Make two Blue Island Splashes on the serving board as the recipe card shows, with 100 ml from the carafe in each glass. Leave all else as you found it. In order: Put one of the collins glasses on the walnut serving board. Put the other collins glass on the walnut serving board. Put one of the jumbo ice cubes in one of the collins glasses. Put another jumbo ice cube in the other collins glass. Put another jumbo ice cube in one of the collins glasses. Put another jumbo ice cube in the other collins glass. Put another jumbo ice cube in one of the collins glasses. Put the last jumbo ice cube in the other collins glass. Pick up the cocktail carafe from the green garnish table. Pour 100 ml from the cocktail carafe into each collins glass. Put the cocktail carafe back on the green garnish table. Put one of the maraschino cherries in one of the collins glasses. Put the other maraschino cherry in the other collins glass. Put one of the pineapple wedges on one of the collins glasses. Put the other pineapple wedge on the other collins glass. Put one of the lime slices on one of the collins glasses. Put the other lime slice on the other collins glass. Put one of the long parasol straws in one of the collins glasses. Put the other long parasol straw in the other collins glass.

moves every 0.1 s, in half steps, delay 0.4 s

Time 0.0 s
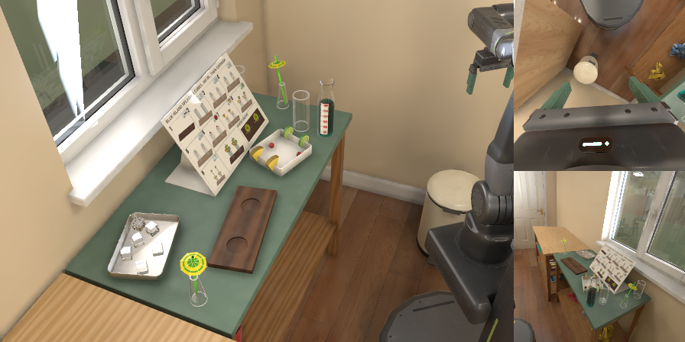C542 R662744598500600500402500478110e647661510

hold
R500494500
R500482500e500484500
R500468498e500466500
R500456498e500456498
R500446498e500458498
R500452500e500460498
R500462500e500460500
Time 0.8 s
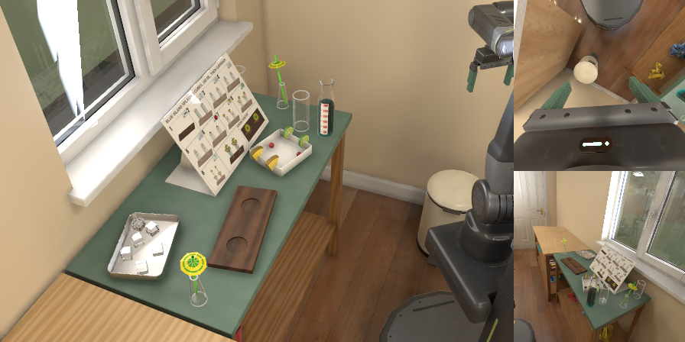C542 R662742598500600500402500478110e647660510

R500462500e500460500
R500460498e500460500
R500460498e500460500
R498462498e500460500
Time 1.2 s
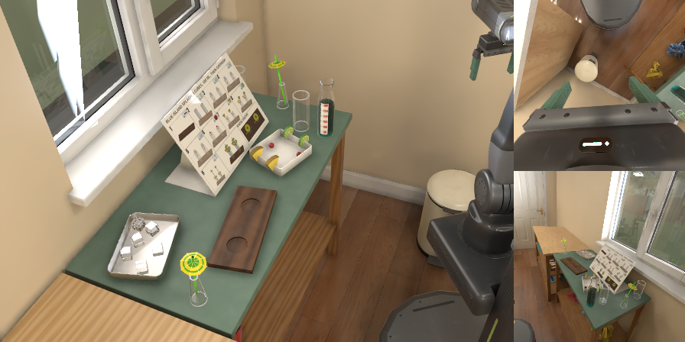C542 R662731598500600500402500478110e647650510

R498470500e500460502
R500484500e501472504
hold
hold
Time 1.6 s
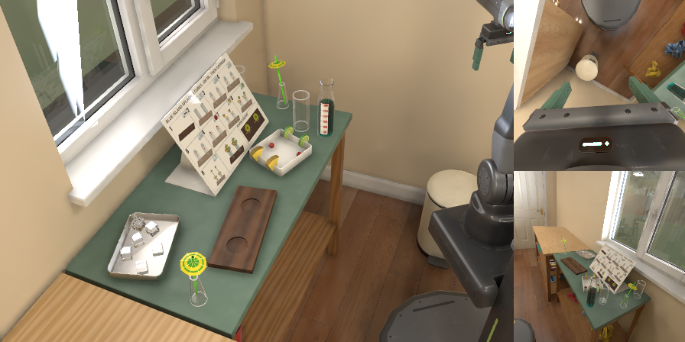C542 R662723598500600500402500478110e647642510

hold
hold
hold
B502501503
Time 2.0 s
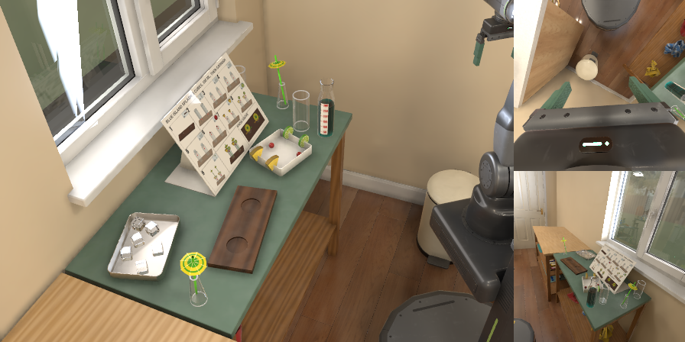C542 R662719598500600500402500478110e647636511

B505502511
B510503521
B515505531
B520507541
B523509549
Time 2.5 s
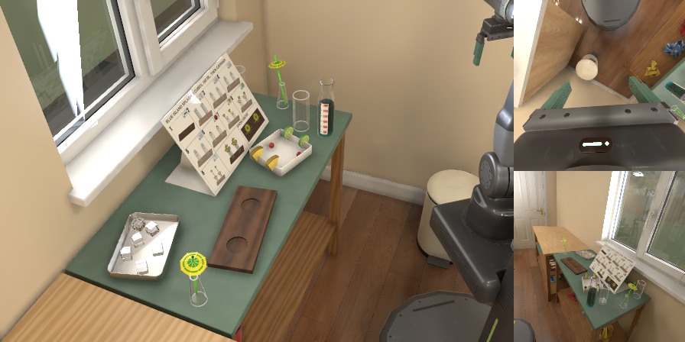C542 R662719598500600500402500478110e647636511

B527510557
B530511564
B532513569
B534514573
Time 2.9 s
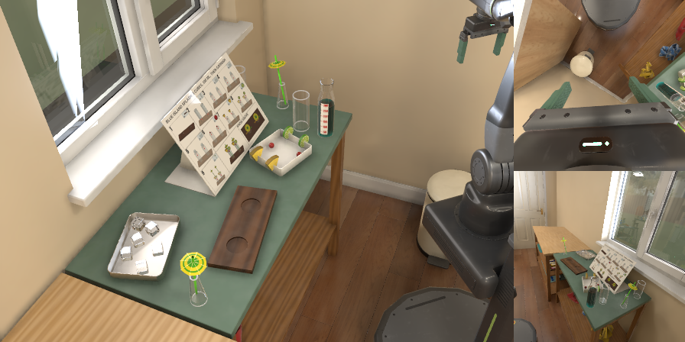C542 R652719603500600500404500471110e641636516

B536514577
B537514579
B537515579
B537515578
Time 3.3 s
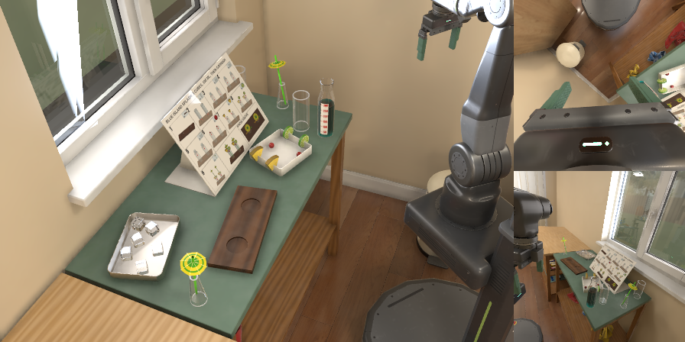C542 R623719612500600500411500454110e628636525

B536514576
B534514573
B531513568
B529511562
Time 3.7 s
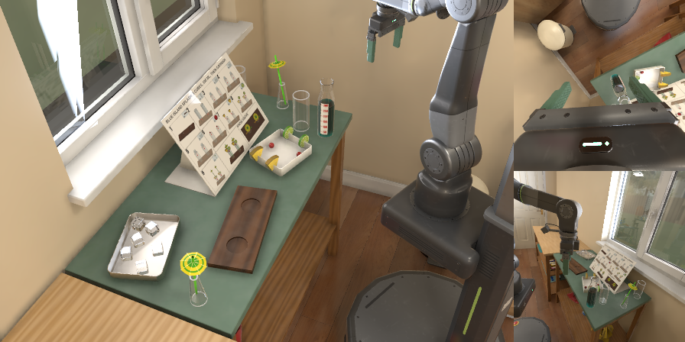C542 R580719616500600500427500432110e610636532

B526510555
B522508547
B518506539
B514505529
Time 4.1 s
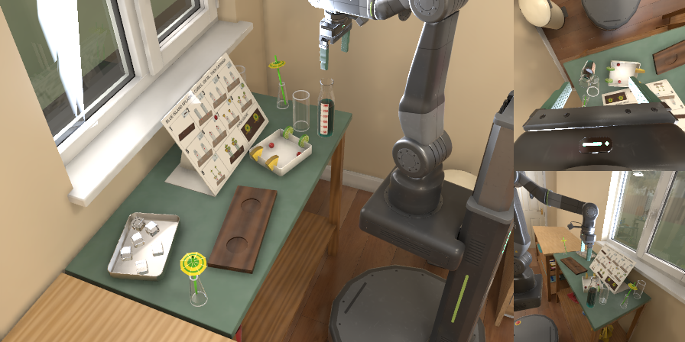C542 R543719610500600500444500417110e592636535

B509503519
B504502509
hold
hold
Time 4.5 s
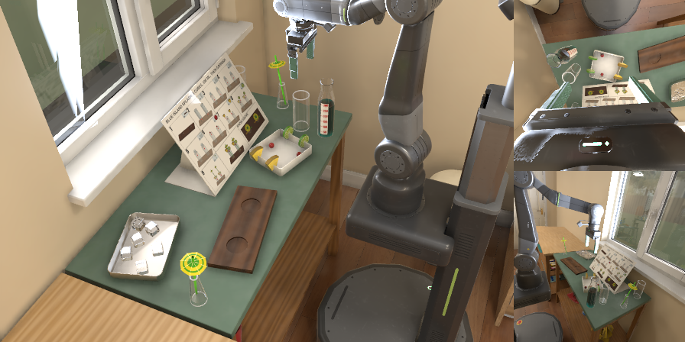C542 R520719602500600500456500410110e580636535

hold
hold
R502510512500496500500
R504524526500492500497
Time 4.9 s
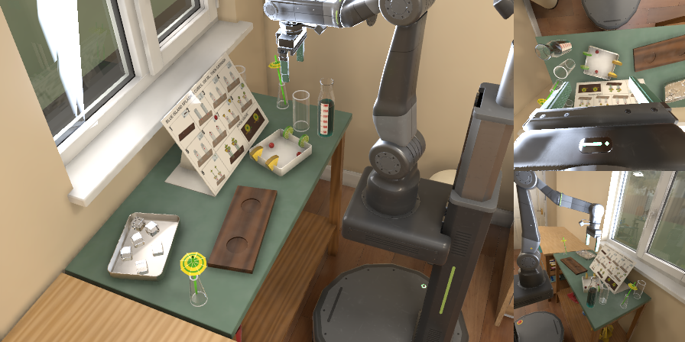C542 R515719599500600500460500408110e577636534

R507542545500488500500
R509556561500484500490
R511566573500480500500
R514570579502478500493
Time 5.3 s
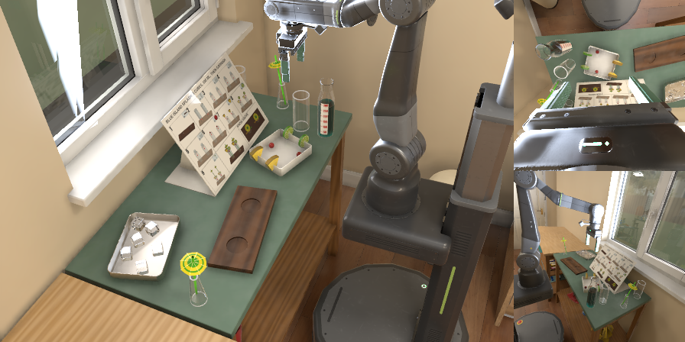C542 R516720600500600500461500408110e576636535

R514572581502478500500
R514572579502478500495
R514572577502478500500
R513574575500478500500
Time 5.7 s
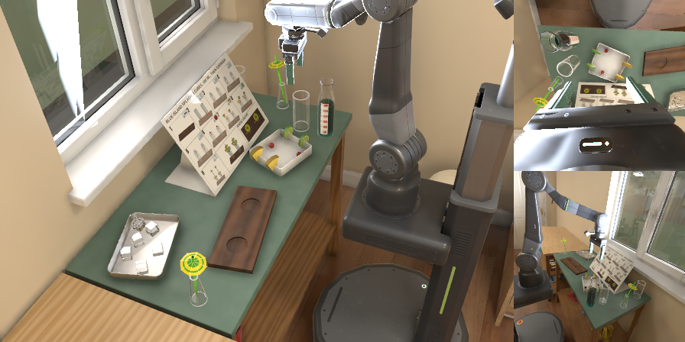C542 R517732613500600499472499404100e568637544

R512570569500480502500
R513566557502482502500
R507552533502488500500
R504536514
